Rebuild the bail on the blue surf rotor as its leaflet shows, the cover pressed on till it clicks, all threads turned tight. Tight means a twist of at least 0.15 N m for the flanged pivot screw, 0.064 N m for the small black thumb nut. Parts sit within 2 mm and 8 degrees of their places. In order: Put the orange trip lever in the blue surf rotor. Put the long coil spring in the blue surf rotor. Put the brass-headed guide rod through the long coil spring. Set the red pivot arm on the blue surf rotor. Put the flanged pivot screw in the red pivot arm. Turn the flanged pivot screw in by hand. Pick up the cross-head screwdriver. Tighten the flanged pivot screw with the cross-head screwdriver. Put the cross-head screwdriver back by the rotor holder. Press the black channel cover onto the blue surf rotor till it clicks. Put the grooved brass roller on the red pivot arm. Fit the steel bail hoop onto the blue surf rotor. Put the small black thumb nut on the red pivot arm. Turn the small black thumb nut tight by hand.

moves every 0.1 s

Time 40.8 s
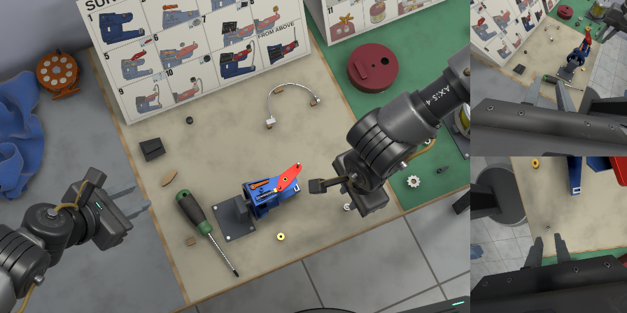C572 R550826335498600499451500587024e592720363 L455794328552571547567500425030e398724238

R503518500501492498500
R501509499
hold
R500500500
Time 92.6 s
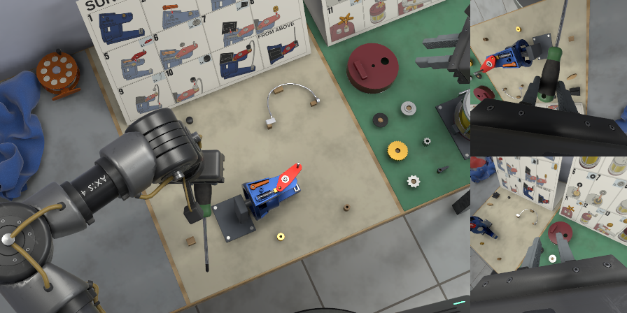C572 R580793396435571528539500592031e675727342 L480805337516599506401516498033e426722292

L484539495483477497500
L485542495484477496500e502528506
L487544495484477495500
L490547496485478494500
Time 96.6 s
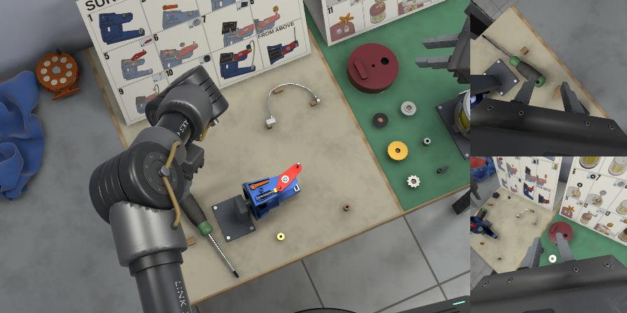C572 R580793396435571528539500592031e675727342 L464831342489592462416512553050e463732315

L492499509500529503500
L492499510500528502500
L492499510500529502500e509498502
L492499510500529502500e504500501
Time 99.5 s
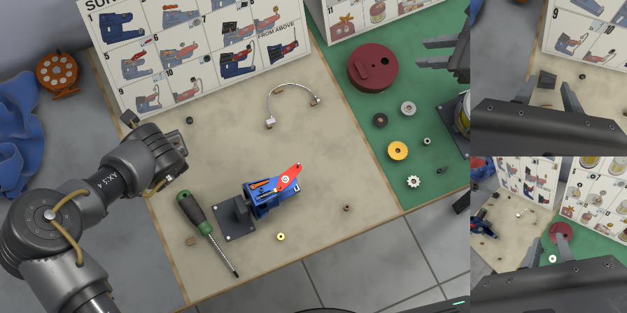C572 R580793396435571528539500592031e675727342 L453831364480587546591500541050e431734298

L498513506
L497518507499501500500
L497517507
L497514505
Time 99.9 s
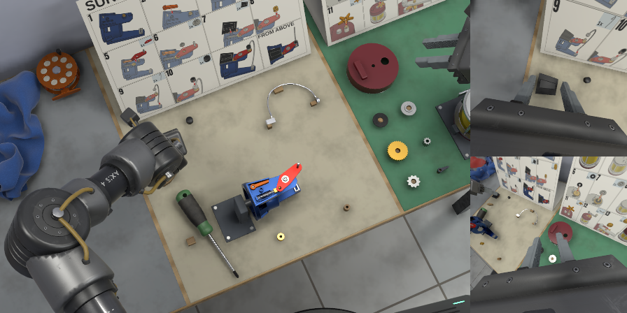C572 R580793396435571528539500592031e675727342 L452838367480587545592500540050e432739299

L499510503
L499505501
hold
L500500500
L500500500500500500460
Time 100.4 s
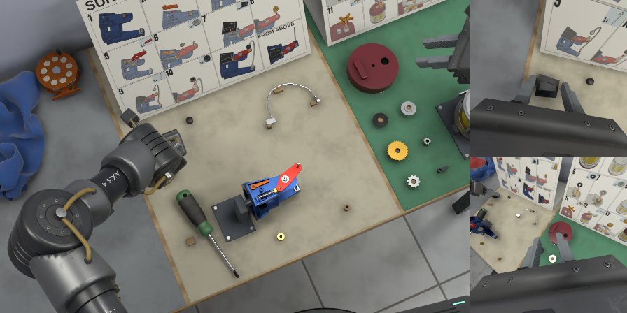C572 R580793396435571528539500592031e675727342 L452840367480587545592500540050e432741299

L500500500500500500460
L500500500500500500460
L501500500500500500466
hold
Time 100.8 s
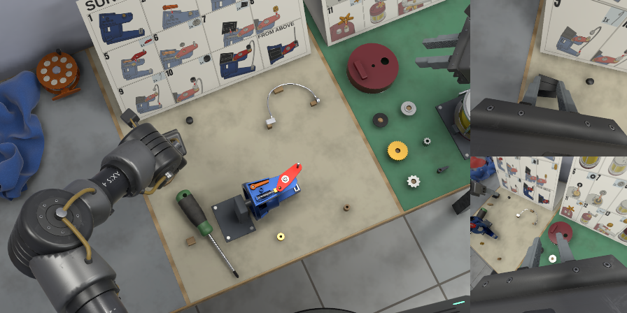C572 R580793396435571528539500592031e675727342 L452840367480587545592500540033e433741299

hold
hold
L499494500
L500487499
L506477497
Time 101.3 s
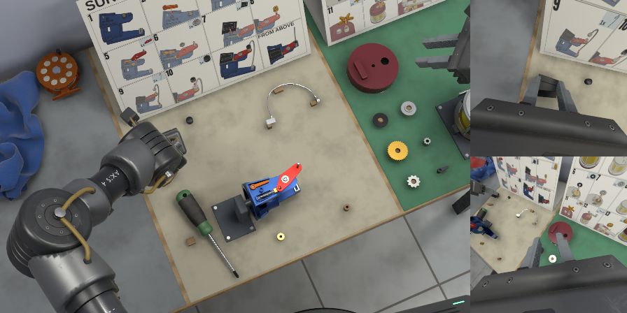C572 R580793396435571528539500592031e675727342 L452838367480587545592500540033e432739299

L514471492
L523466487
L531465483e511472506
L538466479e517471509
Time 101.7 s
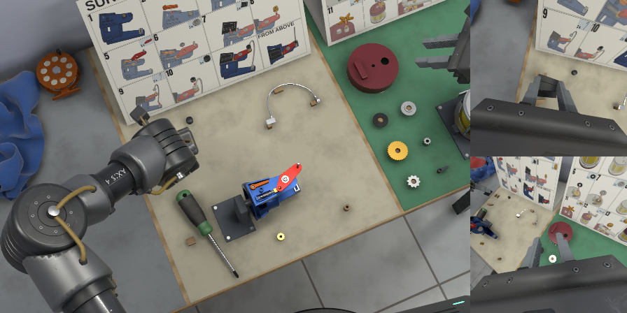C572 R580793396435571528539500592031e675727342 L460826363480587546592500540033e433730299

L540469478e522472511
L541471477
L542473477
L543474476
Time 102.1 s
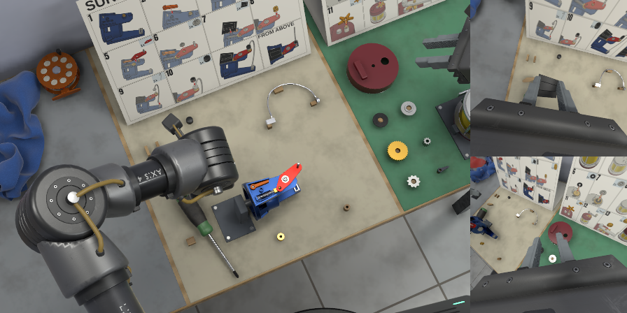C572 R580793396435571528539500592031e675727342 L476814354480587546592500540033e442720303

L544476475e540474514
L544478475e548465512
L545481474e554464510
L544486475e558465507
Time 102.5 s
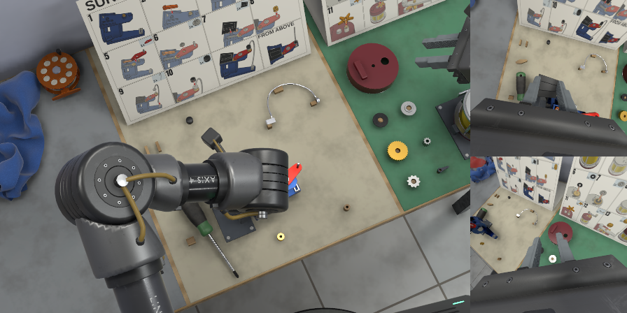C572 R580793396435571528539500592031e675727342 L493805345480587546592500540033e459707308

L541492477e554474505
L531501483
L519509489
L508510495
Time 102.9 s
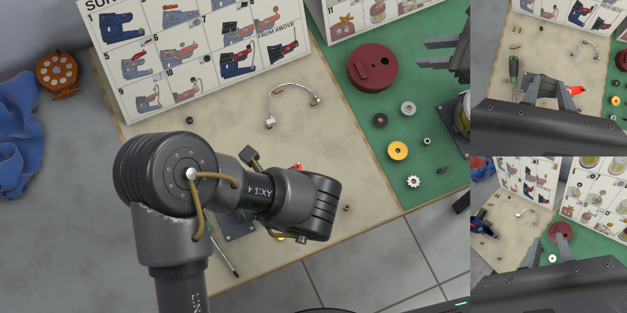C572 R580793396435571528539500592031e675727342 L506804337480587545592500540033e476702310

L502508498
hold
hold
hold
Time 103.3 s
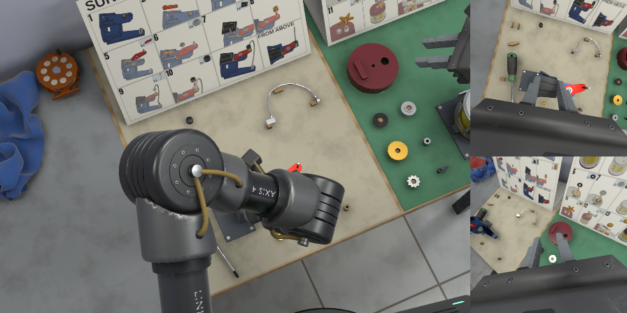C572 R580793396435571528539500592031e675727342 L507806337480587545592500540033e477704311

hold
hold
L500501500
L500503501
hold
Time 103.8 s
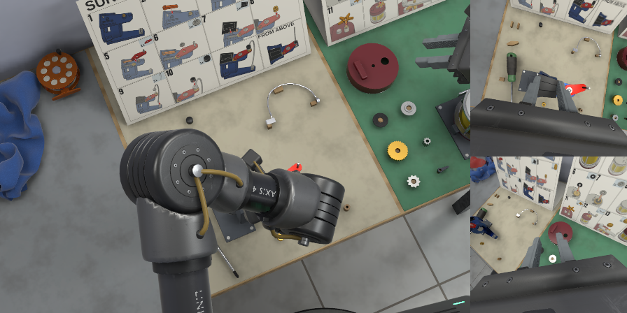C572 R580793396435571528539500592031e675727342 L507807337480587545592500540033e477704312

L500503500
L500503500
L500503500
L500503500
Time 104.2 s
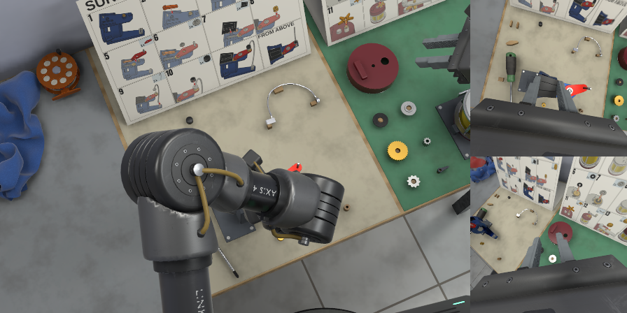C572 R580793396435571528539500592031e675727342 L507808337480587545592500540033e478705312

L500504499
hold
hold
hold
L500505500
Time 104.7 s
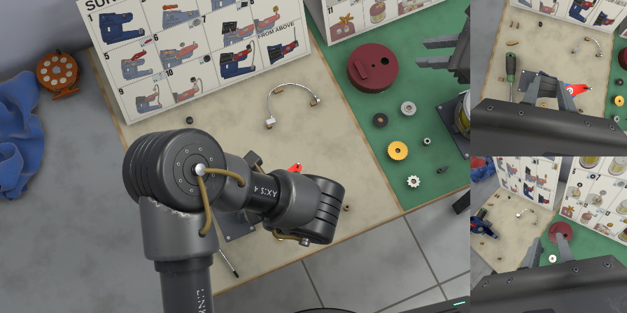C572 R580793396435571528539500592031e675727342 L507808337480587546592500540033e478706312

L500508500
L500511500
L500513500
hold
